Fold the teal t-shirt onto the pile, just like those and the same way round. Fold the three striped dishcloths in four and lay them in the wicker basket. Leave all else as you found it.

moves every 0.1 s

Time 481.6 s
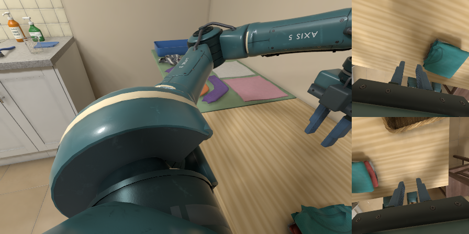C537 R597560204499600500525500403030e580524133 L574560311500600500525501403029e518526357 E575538

B500503500
B500505500
B500506500
B500508500
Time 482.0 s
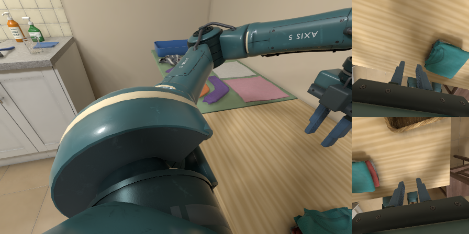C537 R597560204499600500525500403030e580524132 L574560311500600500525501403029e518526356 E575538

B500510500
B500512500
B499513500
B499514500
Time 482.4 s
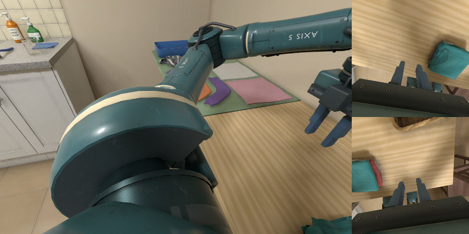C537 R597560204499600500525500403030e580524132 L574560311500600500525501403029e519526356 E575538

B500516500
B500518500
B500520500
B499521500
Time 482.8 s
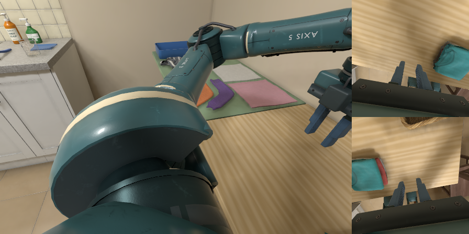C537 R597560204499600500525500403030e580524131 L574560311500600500525501403029e519526356 E575538

B499522500
B500524500
B500525500
B500526500
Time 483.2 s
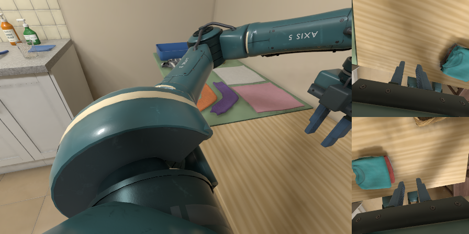C537 R597560203499600500525500403030e580524131 L574560311500600500525500403029e519526355 E575538

B499528500
B499530500
B499530500
B500531500
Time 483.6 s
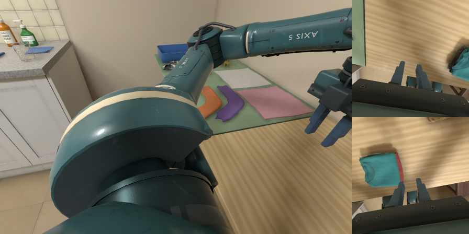C537 R597560204499600500525500403030e581524131 L574560311500600500525501403029e519526355 E575538

B500533499
B499534499
B499535500
B499535500
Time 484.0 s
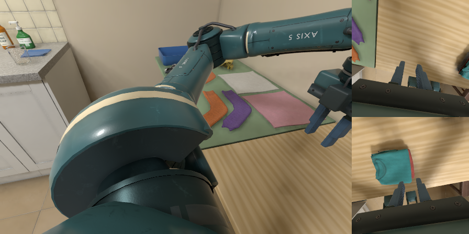C537 R597560204499600500525500403030e581524131 L574560311500600501525501403029e519526355 E575538

B500536500
B500537500
B499538500
B499539500
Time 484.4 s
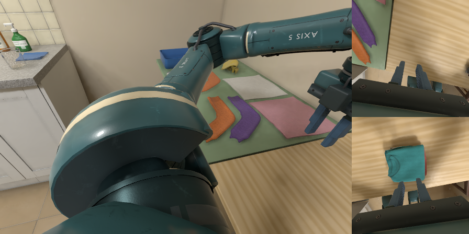C537 R597560204499600500525500403030e581524131 L574560311500600500525501403029e519526355 E575538

B499540500
B499540500
B499541500
B499541500
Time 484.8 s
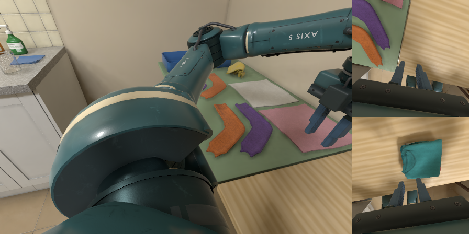C537 R597560204499600500525500403030e581524130 L574560311500600500525501403029e519526355 E575538

B499542500
B500541500
B500541500
B499542500
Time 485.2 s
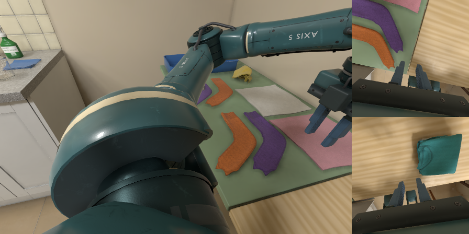C537 R597560204499600500525500403030e581524130 L574560311500600500525501403029e519526355 E575538

B499543500
B499543500
B499542499
B499542499
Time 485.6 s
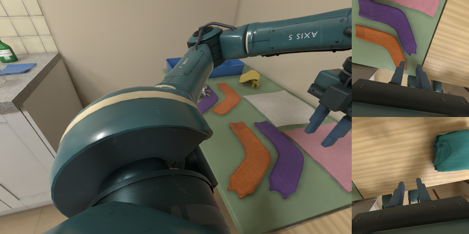C537 R597560204499600500525500403030e581524130 L574560311500600500525501403029e519526355 E575538

B499542500
B499542500
B500541500
B500540500
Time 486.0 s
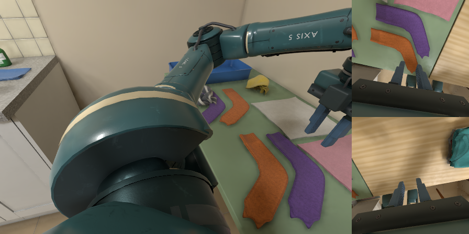C537 R597560204499600500525500403030e581524130 L574560311500600500525501403029e519526355 E575538

B499540500
B499539500
B499539500
B499539500
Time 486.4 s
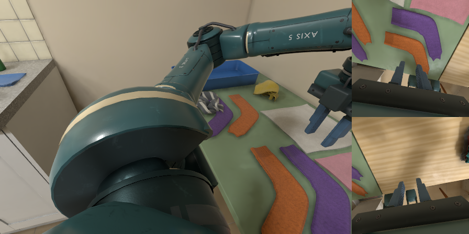C537 R597560204499600500525500403030e581524131 L574560311500600500525501403029e519526355 E575538

B499538500
B500537500
B500536500
B499535500
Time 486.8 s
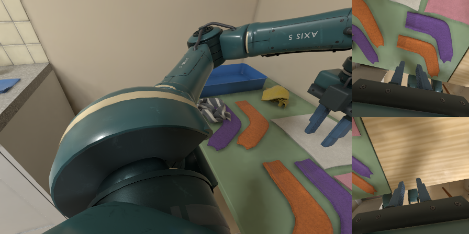C537 R597560204499600500525500403030e581524131 L574560311500600500525501403029e519526355 E575538

B499534500
B499533500
B500532500
B500531500
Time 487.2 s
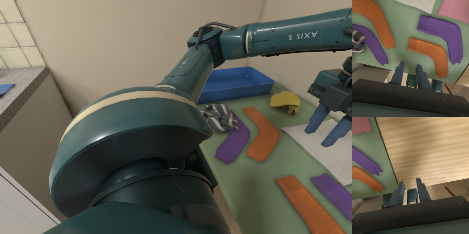C537 R597560204499600500525500403030e581524131 L574560311500600500525501403029e519526355 E575538

B499530500
B499528500
B499527499
B500526499
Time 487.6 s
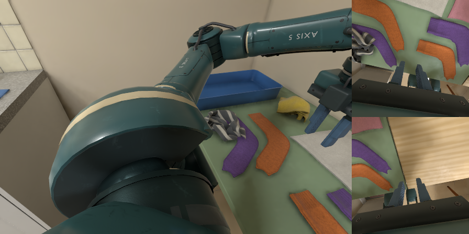C537 R597560204499600500525500403030e580524133 L574560311500600500525500403029e518526357 E575538

B500524500
B500523501
B499522500
B499520500
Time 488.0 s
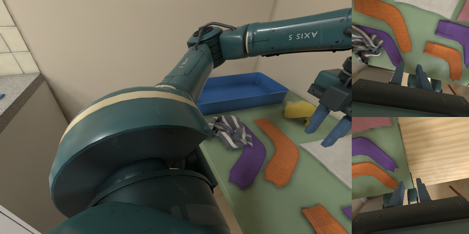C537 R597560204499600500525500403030e581524131 L574560311500600500525500403029e519526356 E575538

B500518500
B500517500
B500515500
B500514500
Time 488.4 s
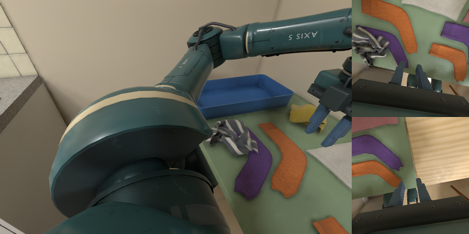C537 R597560203499600500525500403030e580524132 L574560311500600500525500403029e519526356 E575538

B500512500
B500510500
B499508500
B499507500
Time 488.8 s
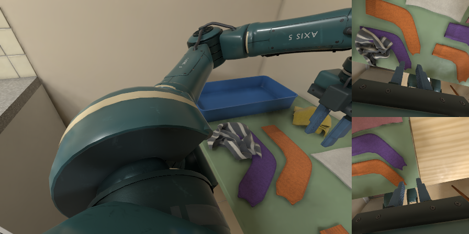C537 R597560204499600500525500403030e580524132 L574560311500600500525500403029e518526356 E575538

B500506500
hold
B500502500
hold
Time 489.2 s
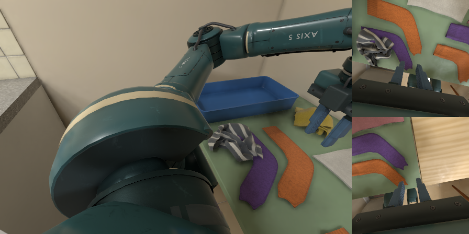C537 R597560204499600500525500403030e580524133 L574560311500600500525501403029e518526357 E575538

hold
hold
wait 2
L499500501
L496503504500499500500
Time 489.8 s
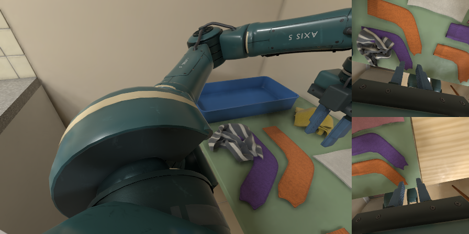C537 R597560204499600500525500403030e580524133 L574560312500600500525501403029e518526357 E575538

L490506509500499500503
L484509515500498500500
L479511520500497500500
L476513522500496500500
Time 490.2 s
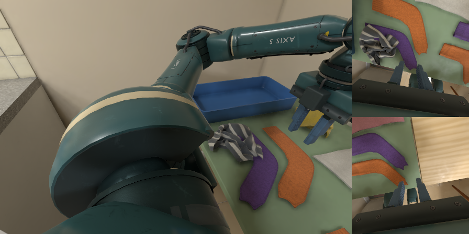C537 R597560204499600500525500403030e580524133 L568563317500600500528500404032e510529360 E575538

L476514522500496500500
L476514522500497500500
L476513522500497500500
L476513522500496500500
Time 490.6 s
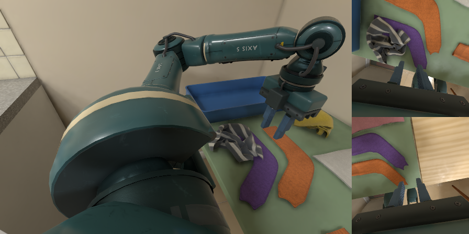C537 R597560204499600500525500403030e580524132 L557569327500600500533500406032e495533363 E575538

L476513522500496501503
L476514522500497501500
L476514522500497500500
L475514522500496500500
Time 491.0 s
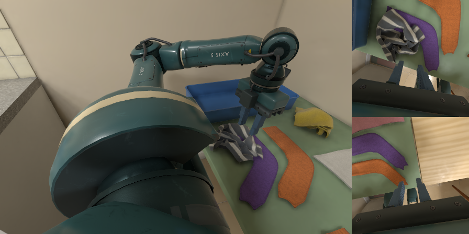C537 R597560204499600500525500403030e580524132 L547575336500600500538500408035e479536363 E575538

L477513521500496500500
L482510517
L487507512500498501500
L493504507
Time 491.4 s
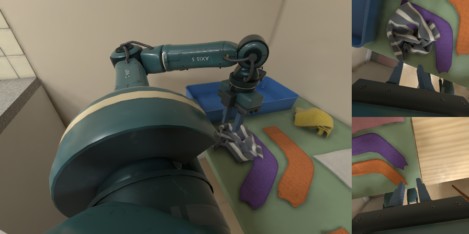C537 R597560204499600500525500403030e580524132 L540580344500600500542500409035e468537361 E575538

hold
hold
hold
L499501499501498499500
L498502499501495499500
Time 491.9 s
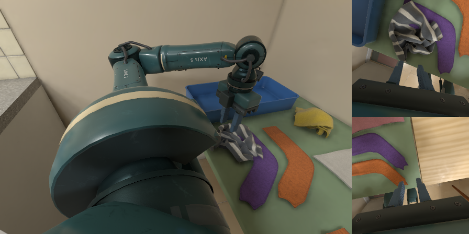C537 R597560204499600500525500403030e580524132 L539580344500600500544500410035e467537361 E575538

L497505499501491499500
L496507498502488499503
L495507498503486498500
L495507498503485498500
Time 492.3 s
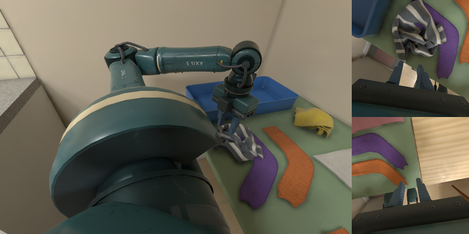C537 R597560204499600500525500403030e580524132 L537583344502600503558502418035e464537360 E575538

L495508498502485498500
L495508498502485498504
L495508498503485498500
L495508498503485498500e495503499
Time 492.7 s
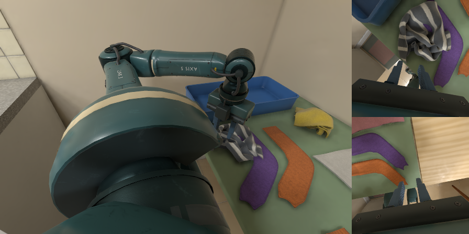C537 R597560204499600500525500403030e580524133 L535586343503600507574502433039e461537359 E575538

L495508497502485498500e495503499
L495508498502485498500e495501499
L495508498503485498503e495499499
L494508498503485498500e496500499
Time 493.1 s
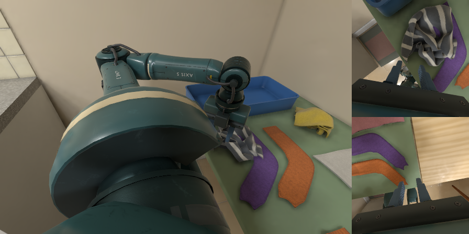C537 R597559204499600500525500403030e580524133 L533589342504599511588502452042e459537358 E575538

L494508498503485498500e496500499
L495507498502485498500e497500500
L495507498502486498500e498500500
L495507498502487498500e498500500
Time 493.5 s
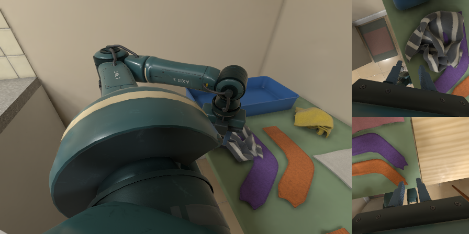C537 R597560204499600500525500403030e580524133 L531593341504599515596500472042e458538358 E575538

L496506498502490499500e499500500
L497504499501493499500e500500501
Le500501500
L499500500500499500500
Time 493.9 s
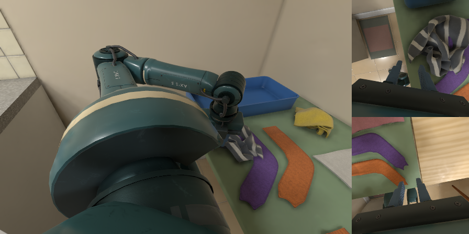C537 R597560204499600500525500403030e580524133 L530594340504598517599499483042e457538357 E575538

hold
hold
L501504502
L501509503
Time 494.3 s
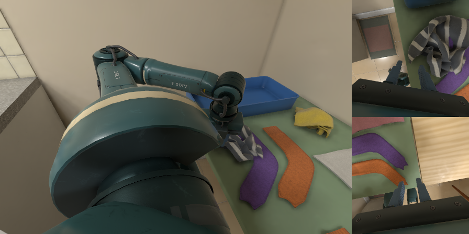C537 R597560204499600500525500403030e580524133 L530595341503598517599500483042e457538357 E575538

L501513504
L501514504
L501514504
L501514504
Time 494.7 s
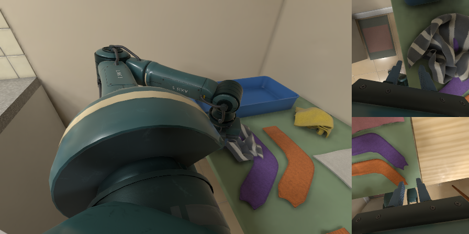C537 R597560204499600500525500403030e580524133 L530601342503599517599500483042e458537358 E575538

L501513504
L501511503500501501500
L501506502
hold
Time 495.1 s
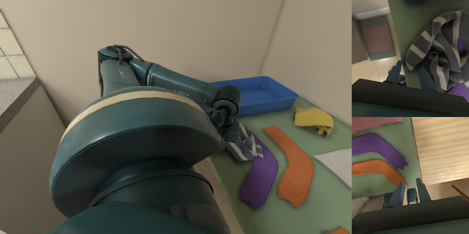C537 R597560204499600500525500403030e580524133 L530605344503599517598500482042e459537358 E575538

L500500500
hold
L500500500500500500492
hold
hold
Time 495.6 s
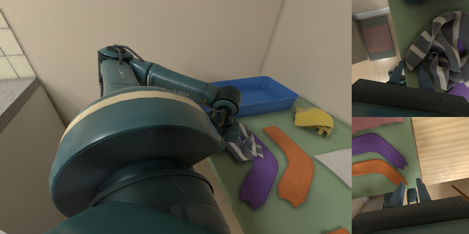C537 R597560204499600500525500403030e580524133 L530605343503599517598500482034e459537358 E575538

hold
L500500500500500500491
hold
L500500500500500500491
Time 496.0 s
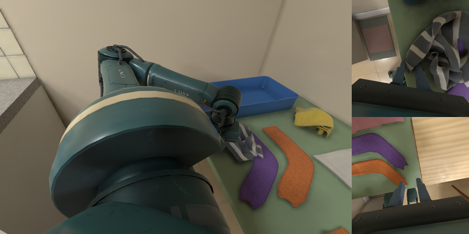C537 R597560204499600500525500403030e580524133 L530605343503599517598500482025e459537358 E575538

hold
hold
hold
L500500500500500500492
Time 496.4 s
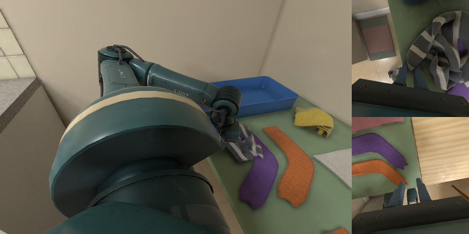C537 R597560204499600500525500403030e580524133 L530605343503599517598500482012e459537358 E575538

hold
hold
L500500500500500500503
L500500500500500500495
hold
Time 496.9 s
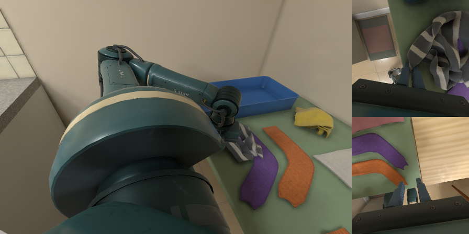C537 R597560204499600500525500403030e580524133 L530605343503599517598500482006e459537358 E575538

hold
hold
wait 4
L501497500
L501492501
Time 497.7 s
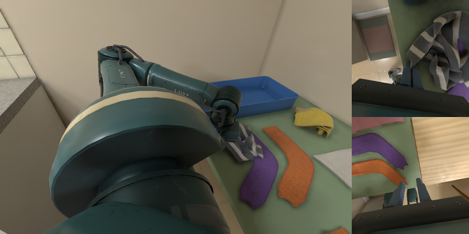C537 R597560204499600500525500403030e580524133 L531605343503599517598500482002e459537358 E575538

L503487502499499500500
L504483503
L505479504498500500500
L506476504498500500500
